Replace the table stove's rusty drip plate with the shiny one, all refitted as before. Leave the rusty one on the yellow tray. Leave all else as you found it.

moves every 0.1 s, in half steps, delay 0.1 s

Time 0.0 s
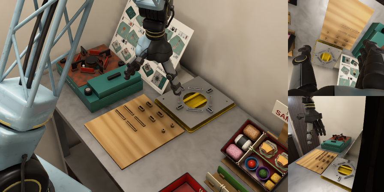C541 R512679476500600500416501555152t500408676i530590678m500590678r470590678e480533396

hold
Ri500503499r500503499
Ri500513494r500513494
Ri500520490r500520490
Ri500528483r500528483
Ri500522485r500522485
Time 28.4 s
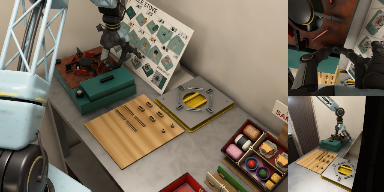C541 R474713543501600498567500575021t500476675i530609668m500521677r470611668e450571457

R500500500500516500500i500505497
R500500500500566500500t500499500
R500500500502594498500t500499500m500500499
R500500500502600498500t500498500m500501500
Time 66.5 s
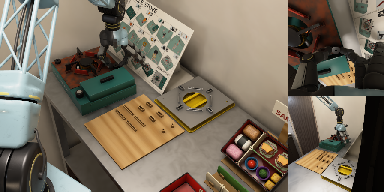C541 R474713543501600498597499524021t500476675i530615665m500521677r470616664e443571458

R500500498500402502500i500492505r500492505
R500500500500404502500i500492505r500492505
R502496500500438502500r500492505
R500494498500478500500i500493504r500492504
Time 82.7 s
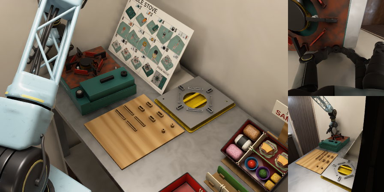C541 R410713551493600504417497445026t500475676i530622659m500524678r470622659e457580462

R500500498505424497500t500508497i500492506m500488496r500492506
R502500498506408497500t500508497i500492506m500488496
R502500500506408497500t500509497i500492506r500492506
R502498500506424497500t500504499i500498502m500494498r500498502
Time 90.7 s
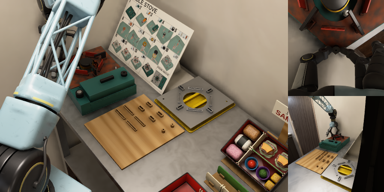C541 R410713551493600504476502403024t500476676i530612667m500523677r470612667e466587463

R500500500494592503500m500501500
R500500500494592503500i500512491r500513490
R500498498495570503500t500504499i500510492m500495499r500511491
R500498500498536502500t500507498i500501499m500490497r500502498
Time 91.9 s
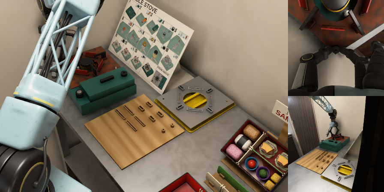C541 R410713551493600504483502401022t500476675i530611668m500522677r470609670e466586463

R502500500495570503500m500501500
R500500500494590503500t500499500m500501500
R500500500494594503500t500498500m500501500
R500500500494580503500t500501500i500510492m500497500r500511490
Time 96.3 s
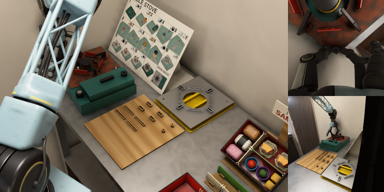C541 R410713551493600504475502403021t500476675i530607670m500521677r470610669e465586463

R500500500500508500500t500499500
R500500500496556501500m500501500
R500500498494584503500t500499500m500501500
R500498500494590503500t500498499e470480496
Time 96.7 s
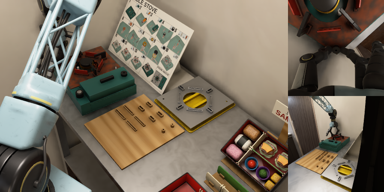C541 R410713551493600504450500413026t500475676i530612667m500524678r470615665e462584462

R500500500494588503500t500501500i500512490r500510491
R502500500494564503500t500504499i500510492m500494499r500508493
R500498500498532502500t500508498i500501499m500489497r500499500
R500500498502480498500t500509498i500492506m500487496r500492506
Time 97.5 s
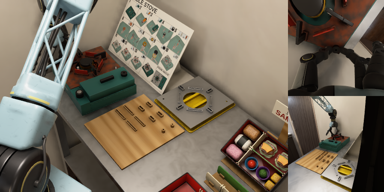C541 R410713551493600504460501408021t500477676i530610668m500521677r470610668e464585462

R500500500504446499500t500502499i500502499m500498499r500502499
R500500500502484500500t500500499i500506496m500501500r500505497
R500500498498534502500t500499500
R500500500494572501500t500499500m500501500r500503498
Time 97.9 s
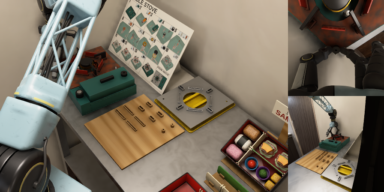C541 R410713551493600504479503402024t500476676i530612667m500522677r470612667e467587462

R500500500494588503500t500499500
R500498500494592503500t500498500m500502500
R502498498494578503500t500502500i500511492m500497500r500511492
R500498500496548501500t500506499i500506495m500492498r500506495
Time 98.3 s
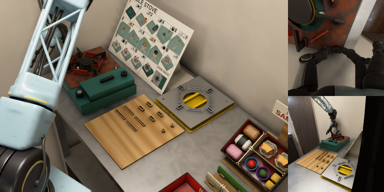C541 R410713551493600504424497435027t500474676i530614665m500524678r470614665e460582462

R500500500498522500500t500509497i500496503m500487496r500495503
Ri500492506r500492506
Rt500508497i500495504m500488496r500495504
Rt500507498i500499501r500499500
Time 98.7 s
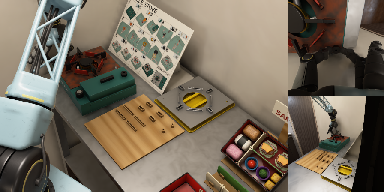C541 R410713551493600504415496448021t500477675i530610669m500522677r470609669e457581462

hold
R500498500502484500500i500499500r500499500
R500498500504448499500i500499501r500494504
R500500500506418497500i500499501r500492505
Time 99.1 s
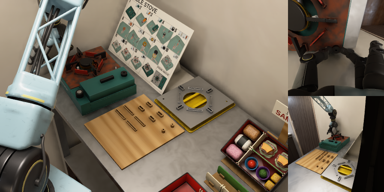C541 R410713551493600504421497439021t500477675i530608670m500521677r470608669e457581462

R500500500506410497500i500496502
R500498498506410497500i500498501r500498501
R500500500506430499500t500504499i500501499m500495499r500501499
R500500500504462499500t500501500m500501500r500503498
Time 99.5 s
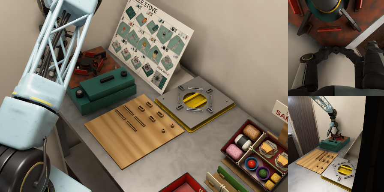C541 R410713551493600504475502403021t500477676i530602674m500521677r470602674e465586462

R500500500500508500500t500499500i500506496
R500500500496556501500i500506496m500501500
R500500498494584503500t500499500r500501500e476482497
R500498498494590503500t500498500m500501500
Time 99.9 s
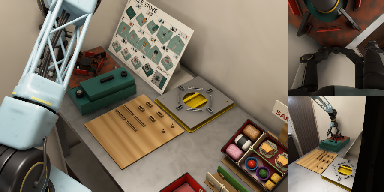C541 R410713551493600504458501409025t500475676i530604673m500523677r470604672e464585462

R502500500494588503500t500501500i500516488r500515489
R500500500495564503500t500505499i500519485m500495499r500518487
R500498500498530502500t500508498i500514490m500490497r500509494
R502500498500480498500t500509497i500503497m500488496r500495504
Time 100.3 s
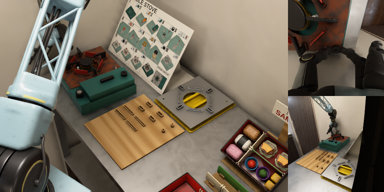C541 R410713551493600504416496446022t500476676i530616665m500522677r470620661e458581462

R500500498505434497500i500496503r500492506
R500498500506412497500t500508497i500493505m500489496r500493505
R502498498506406497500i500492505m500489497r500495503
R502500498506416497500t500506498i500496503m500492498
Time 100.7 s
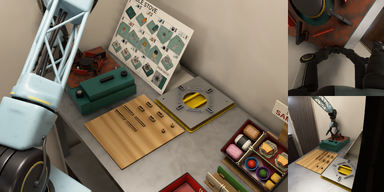C541 R410713551493600504452500412021t500477675i530612667m500521677r470611668e462584462

R500498500504446499500t500502500i500502498m500498500r500501500
R500498500502482500500t500499500i500506496m500501500r500503498
R500500500498532502500r500503498
R500500498495574503500t500499500i500503498m500501500
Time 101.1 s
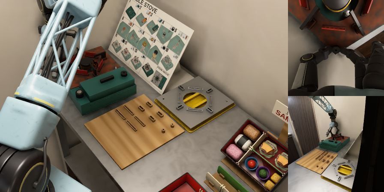C541 R410713551493600504480502402024t500476676i530613667m500523677r470611668e467587463

R500500500494590503500m500501500
R502498500494590503500t500499500
R500498500494578503500t500503499i500510492m500498500r500512490
R500500498496548501500t500506498i500506495m500492498r500508494
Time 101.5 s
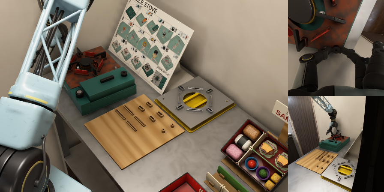C541 R410713551493600504424497435026t500475676i530615665m500524677r470612667e460582462

R500500500500506500500t500509497i500499501m500488496r500499501
R500500500502456498500i500492506r500492506
R502500498506420497500t500508498m500489497
R502500500508408497500i500492506r500492505
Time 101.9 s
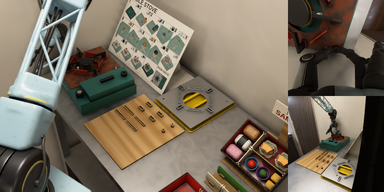C541 R410713551493600504431498428021t500477675i530615665m500521677r470614666e459582462

R500498498506408497500t500507498i500493505m500490497r500492505
R500500498505430497500t500504499i500498501m500495499r500498501
R500500500504462499500t500500499i500503497m500501500r500504497
R500500500500508500500
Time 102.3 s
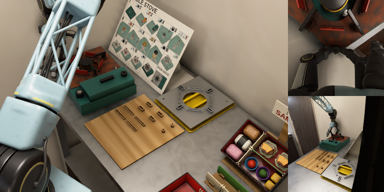C541 R410713551493600504482502402022t500476676i530609670m500521677r470607670e466587463

R500500500496556501500t500500499i500504497m500501500
R500500500494584503500t500499500m500501500
R500498498494590503500m500501500r500501500
R502498500494588503500i500511491r500513490
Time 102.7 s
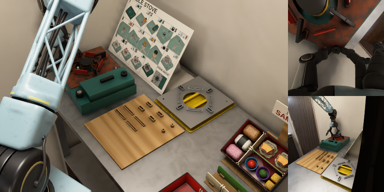C541 R410713551493600504443499418026t500475675i530613666m500524677r470612667e463584462

R500500500495564503500t500503499i500509493m500495499r500510492
R500498500498530502500t500506498i500501500m500490497r500500499e494496499
R502500498500480498500t500508498i500492506m500488497r500492506
R502500498505434497500i500492506
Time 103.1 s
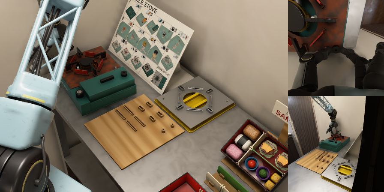C541 R410713551493600504417496444022t500476675i530620661m500522677r470618662e458581462

R502498500508410497500t500507498i500492506m500489497r500492505
R502500500508406497500t500508498i500492505r500492505
R500500498506416497500t500505499i500495503m500492498r500496503
R500500500504446499500t500501499i500501499m500498499r500503499
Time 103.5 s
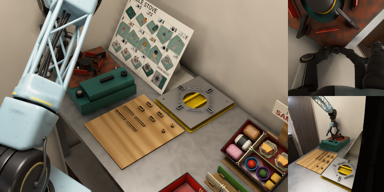C541 R410713551493600504468502405021t500477675i530609669m500521677r470609669e464585462

R500500500502484500500t500499500i500506496m500501500r500505497
R500500500498534502500r500504497
R500500500494572501500t500499500m500501500
R500500500494588503500t500499500m500501500
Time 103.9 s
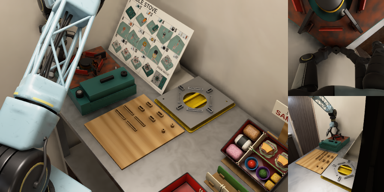C541 R410713551493600504465501406024t500475675i530613666m500523677r470613666e466586462

R500498500494592503500t500498500m500501500
R502498498494580503500t500502500i500511491m500497500r500511492
R500498500496548501500t500505499i500507495m500492498r500506495
R500500500498520500500t500509497i500497502m500488496r500496503
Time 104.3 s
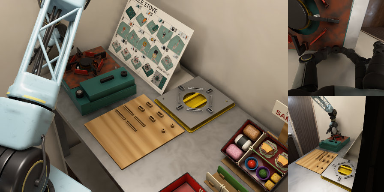C541 R410713551493600504418496443025t500475676i530618662m500523677r470620661e458581462

R502500500500506500500m500489496r500492506
Rt500507498i500492506m500488497r500495504
Ri500492505r500499501
Ri500492505m500488496
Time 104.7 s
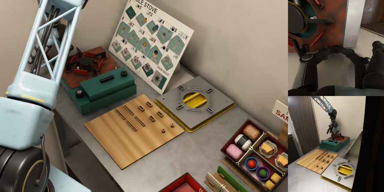C541 R410713551493600504415496448021t500477675i530611667m500522677r470609669e457581462

R500500500500484500500i500492505r500499500
R500500498504448499500i500492505r500499501
R500500498506418497500t500507498i500492505m500489496
R500500500506410497500i500494503r500496502
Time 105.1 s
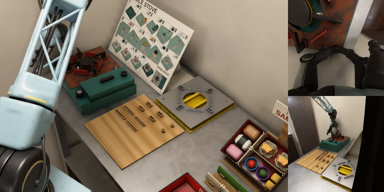C541 R410713551493600504431498427021t500477675i530602673m500521677r470609670e459582462

R500500500506410497500m500490497r500497502
R502500500506430497500t500504499i500500499m500495499r500500499
R502500500504462499500t500500499i500503498m500500501r500503498
R500500500500508500500t500499500m500501500
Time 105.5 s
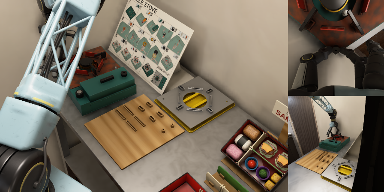C541 R410713551493600504482503402022t500476676i530598675m500521677r470606671e466587463

R500500500496556501500e486488498
R500500500494584503500t500499500m500501499
R500500500494590503500t500498500i500501500
R500498500494588503500t500499500i500519488r500512491
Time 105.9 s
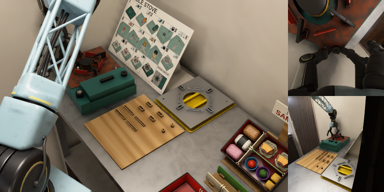C541 R410713551493600504443499418026t500475676i530601673m500524677r470609669e464585462

R500498500495564503500t500504499i500522485m500494499r500514489
R500498500498532502500t500507498i500511493m500490497r500505496
R502500498502480498500t500509498i500494504m500488497r500494504
R500500498505432497500t500507498i500492506
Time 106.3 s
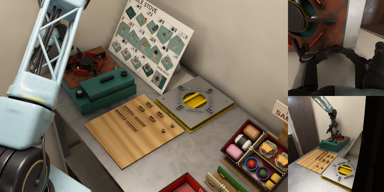C541 R410713551493600504420497440022t500477675i530616664m500521677r470617664e459582462

R502498498506410497500t500507498i500492505m500489497r500492505
R502500500506408497500t500508498i500492505r500492505
R500500500506416497500t500505499i500495503m500492498r500495503
R500500500504446499500t500502499i500502499m500498499r500502499
